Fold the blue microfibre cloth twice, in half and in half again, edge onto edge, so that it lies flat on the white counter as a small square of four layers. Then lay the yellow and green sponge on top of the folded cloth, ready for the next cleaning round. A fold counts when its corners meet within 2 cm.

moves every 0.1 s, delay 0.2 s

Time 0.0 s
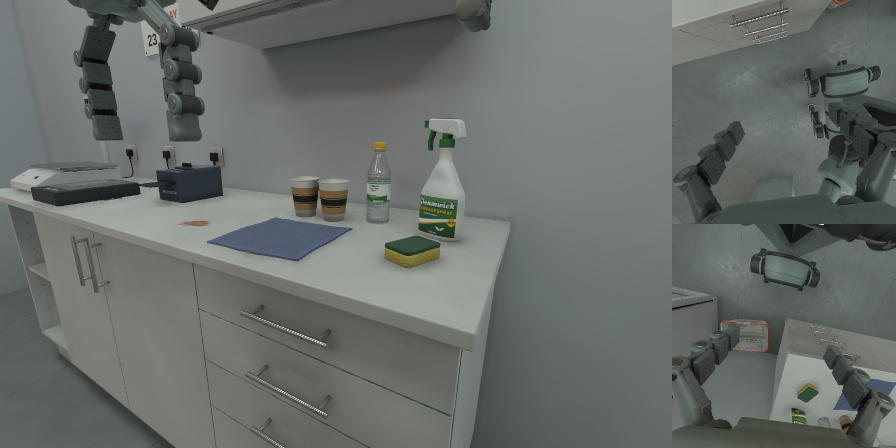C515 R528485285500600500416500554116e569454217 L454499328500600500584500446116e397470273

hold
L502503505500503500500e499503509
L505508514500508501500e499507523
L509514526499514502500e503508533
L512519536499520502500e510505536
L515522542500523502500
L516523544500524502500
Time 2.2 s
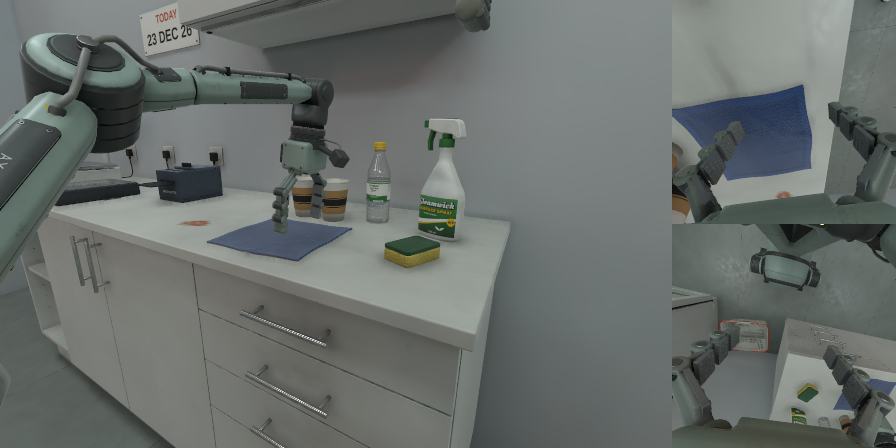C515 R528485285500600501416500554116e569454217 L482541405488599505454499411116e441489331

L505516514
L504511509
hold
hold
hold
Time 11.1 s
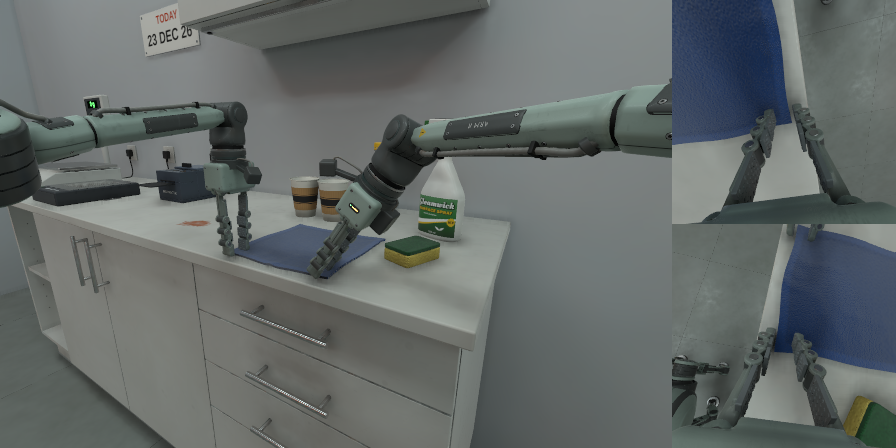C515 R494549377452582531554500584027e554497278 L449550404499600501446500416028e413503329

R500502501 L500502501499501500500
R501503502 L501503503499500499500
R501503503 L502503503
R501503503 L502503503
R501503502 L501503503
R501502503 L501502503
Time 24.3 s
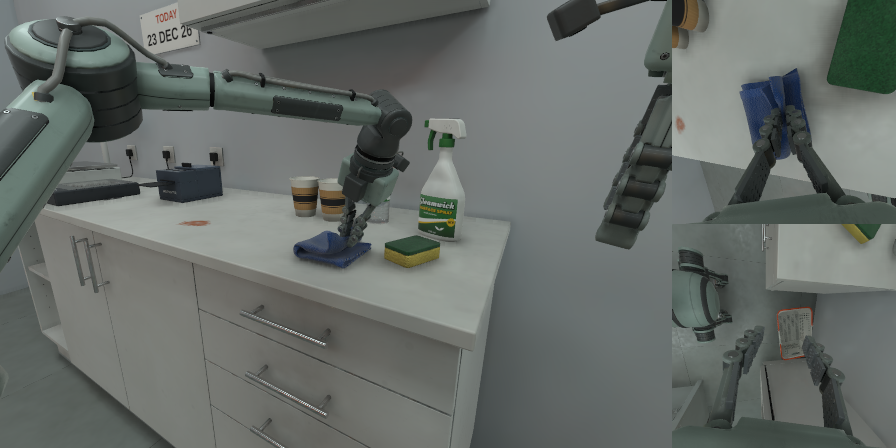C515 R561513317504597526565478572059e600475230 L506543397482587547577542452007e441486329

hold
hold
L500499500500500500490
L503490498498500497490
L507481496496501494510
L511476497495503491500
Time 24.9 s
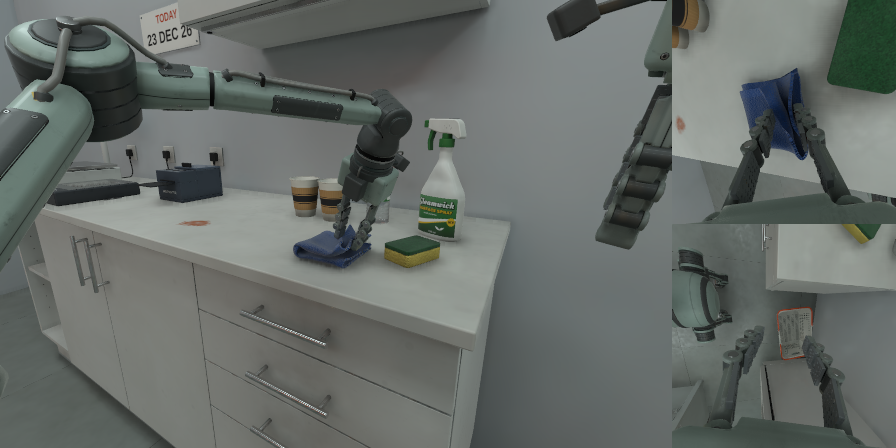C515 R561513317504597526565478572059e600475230 L507543396483587546577541451030e441486329

L516477498495506489540
L522481500494514486537
L527486502493522484540
L529491503492526483539
L530496502493525483526
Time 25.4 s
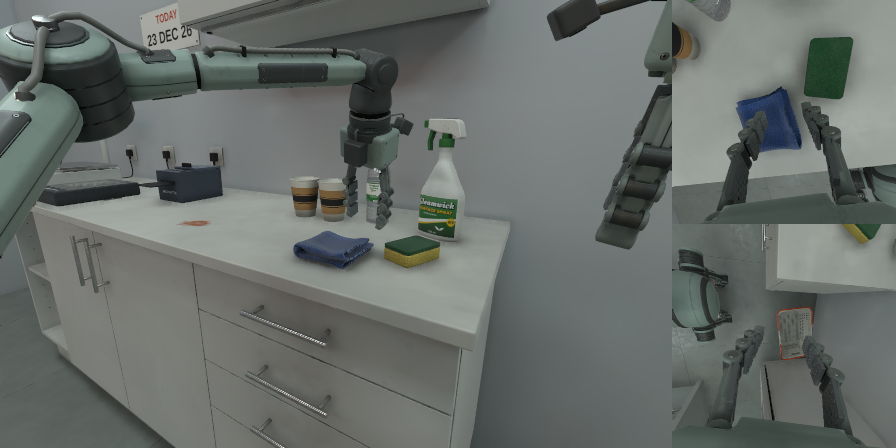C515 R561513317504597526565478572059e600475230 L516531395508593537574519435061e439486329

L532508500496516489500
L532518498499506495500
L526519496
L515514497
L507507499
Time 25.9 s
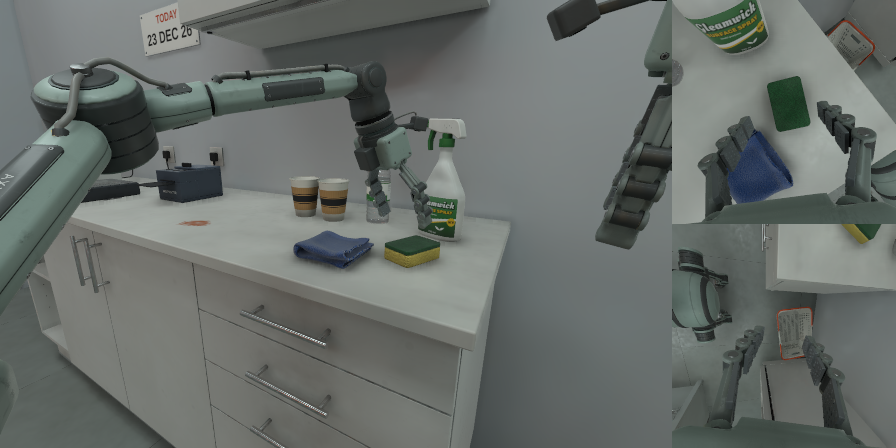C515 R560513317504597526565478572059e600475230 L533534395536591522553499415094e441494334

L502502500
hold
L499500500
L500501500
L500508501
L501516502500499500500
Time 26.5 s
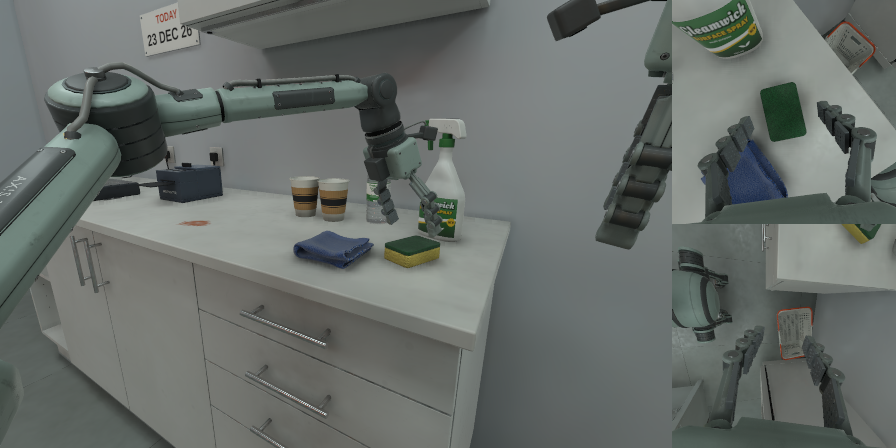C515 R561513317504597526565478572059e600475230 L535537394536591522553499415094e443495335

L501522502
L502523502500499500500
L502520502500499500500e499509504
L501515501e499508504
L500508500500499500500
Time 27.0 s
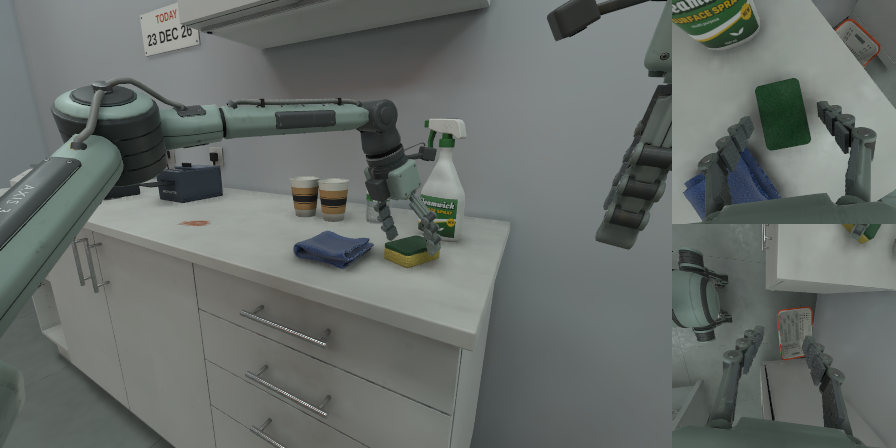C515 R561513317504597526565478572059e600475230 L536547395536591523555499416094e442498336

L500502500
hold
L500500500500500500465
hold
hold
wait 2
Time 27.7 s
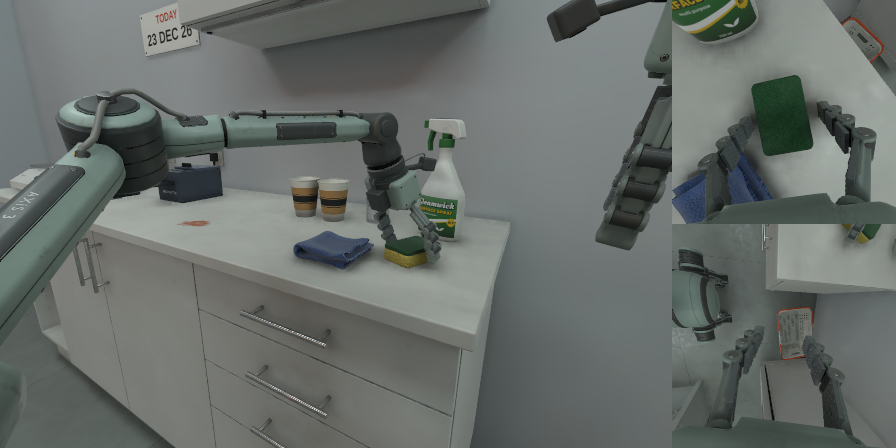C515 R561513317504597526565478572059e600476230 L536550395535591523555500417094e442500337

hold
hold
hold
L500498501
L500489501
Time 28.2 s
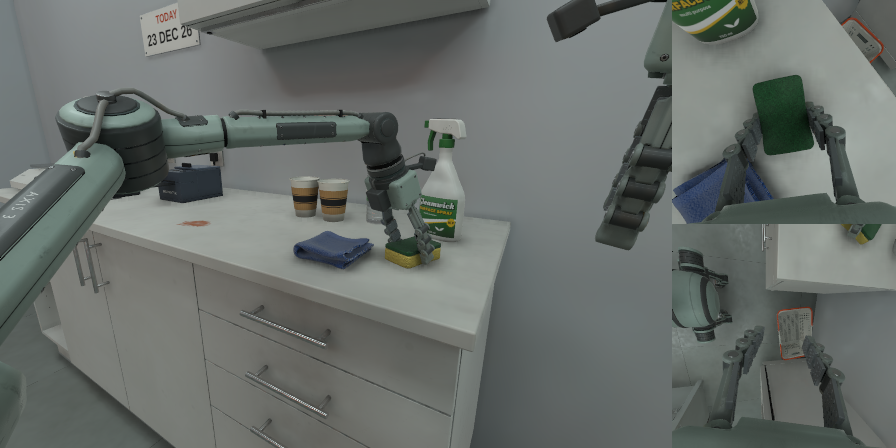C515 R561513317504597526565478572059e600476230 L536550395535591523555500417060e442500337

L499479500
L493471500
L487469502
L486474503
L489483502
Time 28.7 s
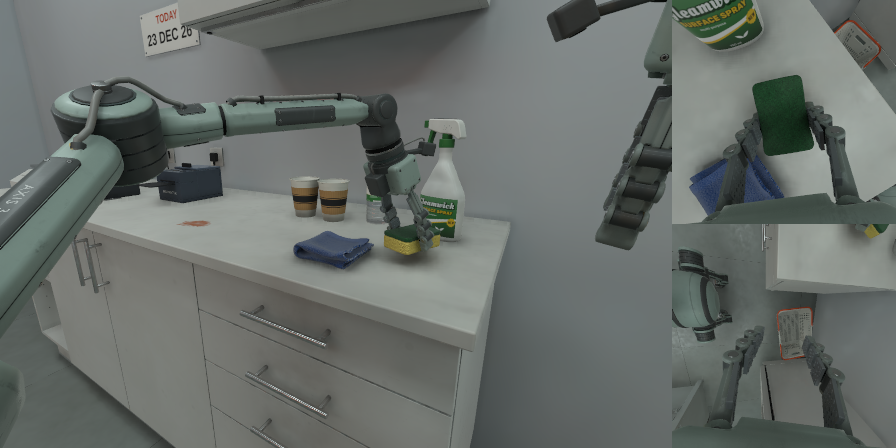C515 R561513317504597526566478572059e600476230 L535542395535591523555500417060e442497336

L494491501
hold
hold
hold
L489500501500496500500
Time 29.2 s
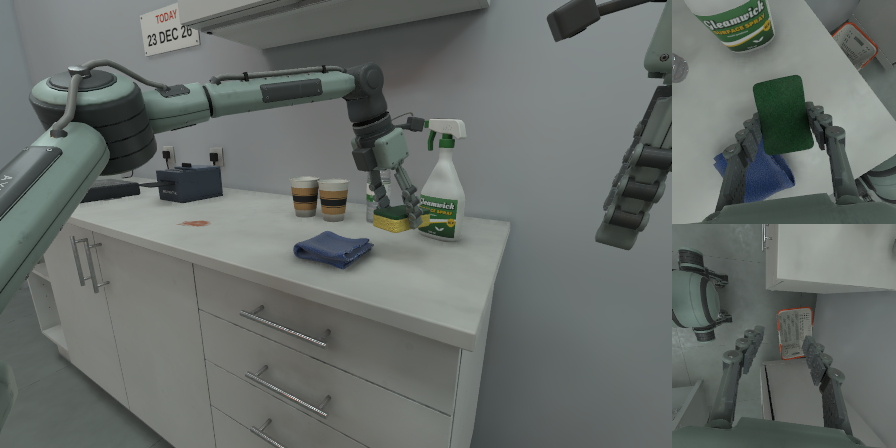C515 R561513317504597526565478572059e600476230 L530533396535591523555500417060e440495334

L477499503500492500500
L464497505500487500500
L456497506500484500500
L452498506500482500500
L455501506499482501500e473504491
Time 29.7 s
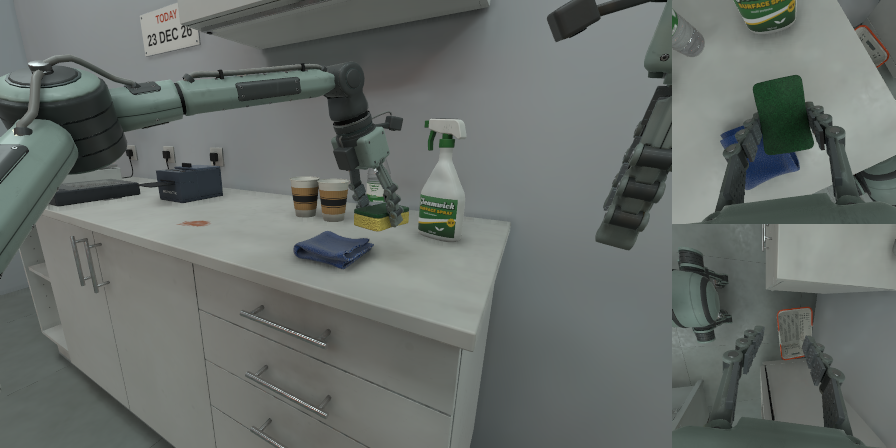C515 R561513317504597526566478572059e600476230 L518533398532591528567500426060e433494333

L465506505499486501500e480507495
L476511503500491501500
L487516502
L494520500500499500500
L498522500
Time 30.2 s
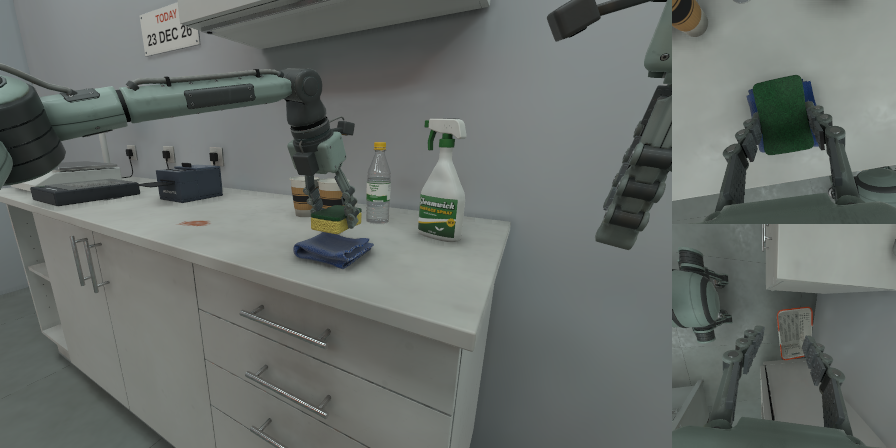C515 R560513317504597526565478572059e600476230 L499536401523591535584500445060e419497329

L500518500500500500531
L501510500
hold
hold
hold
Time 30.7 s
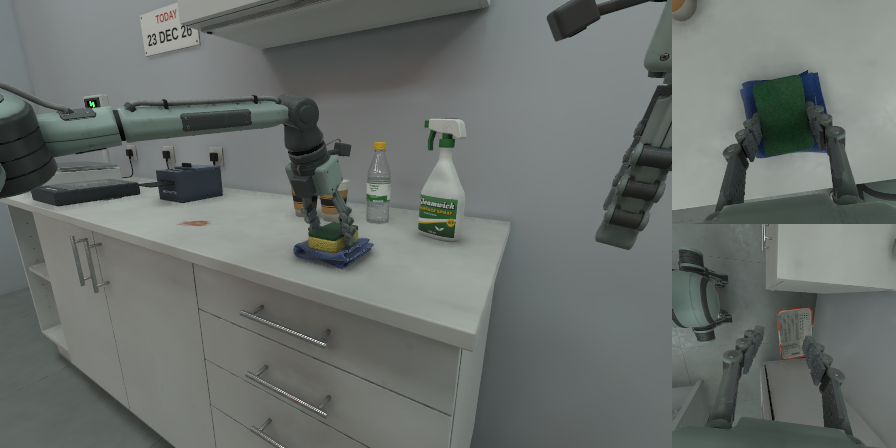C515 R561513317504597526565478572059e600476230 L498544401523591536584500446062e416500329

hold
hold
hold
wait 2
L498491498
L497481496
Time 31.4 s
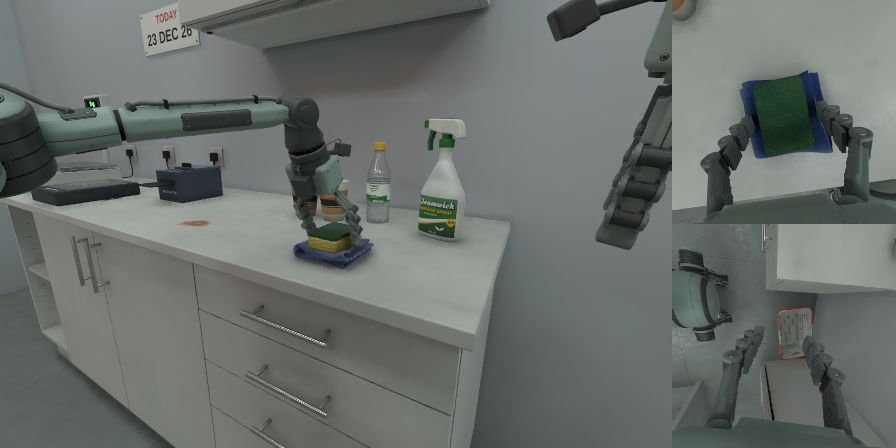C515 R561513317504597526565478572059e600476230 L498544401523591535584500446091e416500329

L497474493
L496473489
L494475482
L491477473
L489479466
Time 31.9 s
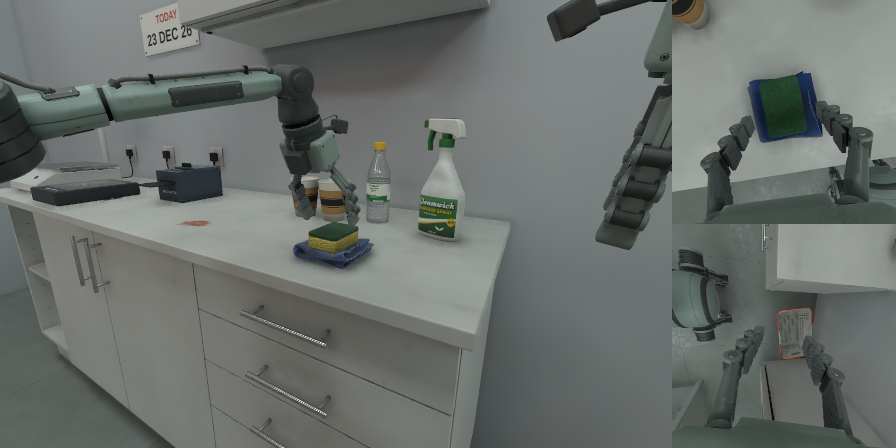C515 R561513317504597526566478572059e600476230 L496533397523591535584500446091e415497327

L488481463e482502489
L489483464
L490485468
L493489476
L496493485
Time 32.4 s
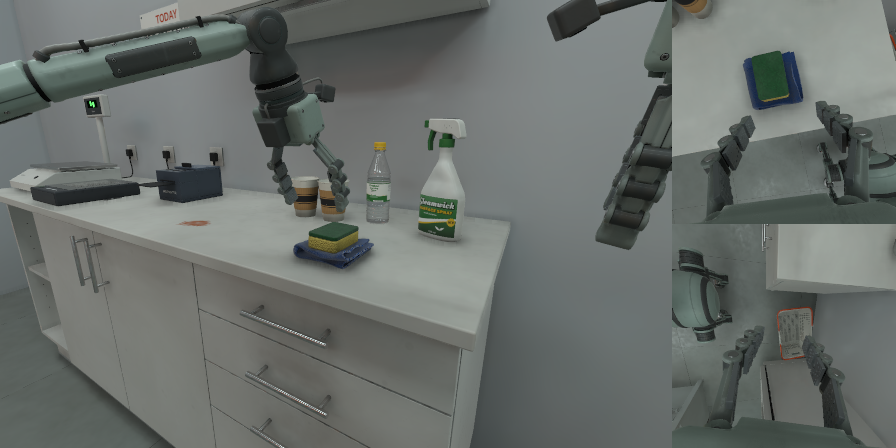C515 R561513317504597526565478572059e600476230 L490522379523590536584500446091e406496321

L498498493
L499500498
hold
hold
hold
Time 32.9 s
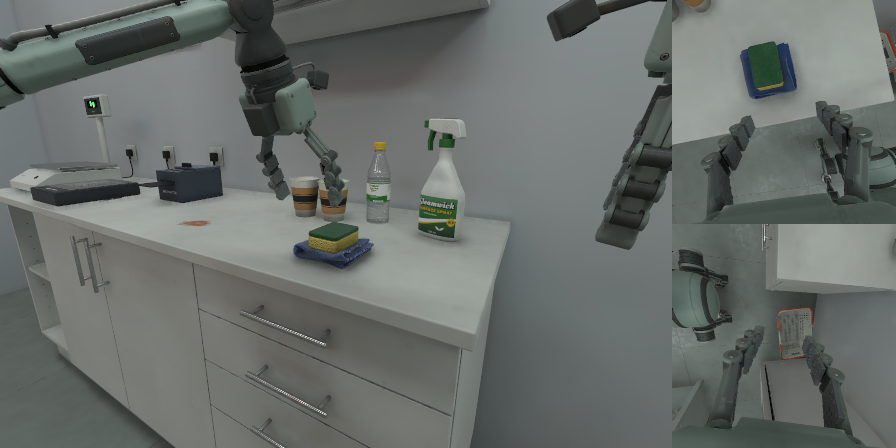C515 R561513317504597526565478572059e600476230 L488519373523591536584500446091e403496318

L500500500
hold
hold
hold
hold
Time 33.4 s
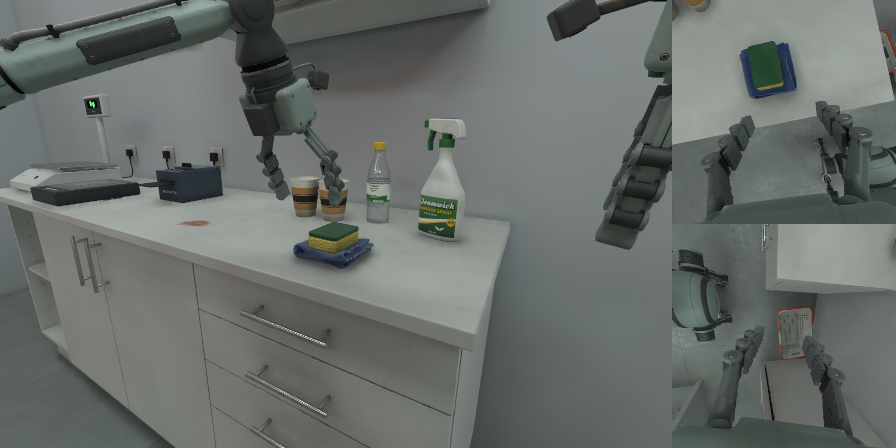C515 R561513317504597526565478572059e600475230 L488519373523591535584500446091e403496318

hold
hold
hold
hold
hold
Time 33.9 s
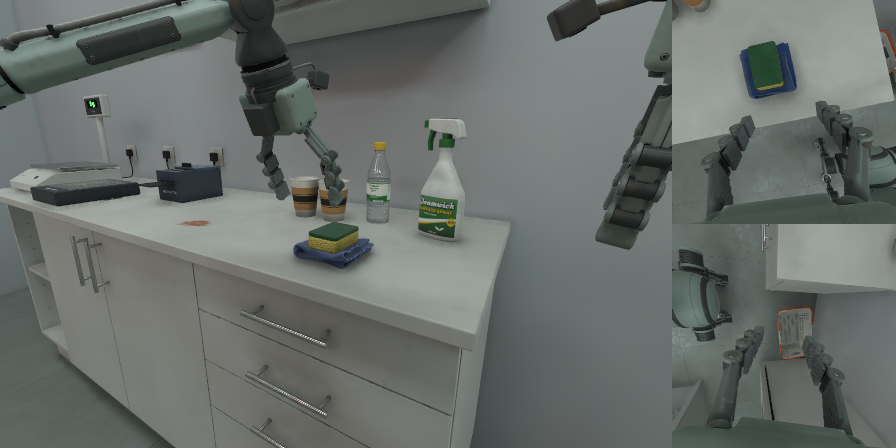C515 R561513317504597526565478572059e600475230 L488519373523591535584500446091e403496318

done
